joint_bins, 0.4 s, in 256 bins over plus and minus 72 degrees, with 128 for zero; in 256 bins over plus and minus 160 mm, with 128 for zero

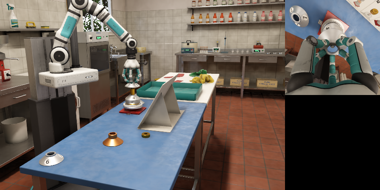R joints -55 18 118 0 44 144, 323 373 214, -1 0 -100, 1 -100 0, 40, tips 0 -28 146, 27 -9 146, 17 23 146, -16 22 145, -27 -8 146. Torso joints 738. Base. Camera 1572 -865 543, -66 71 -24, 73 68 -2

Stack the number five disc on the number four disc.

128 139 129 128 116 128 41 128 128 128 128 128 128 128 128 128 128 128 128 128 128 128 128 128 128 128
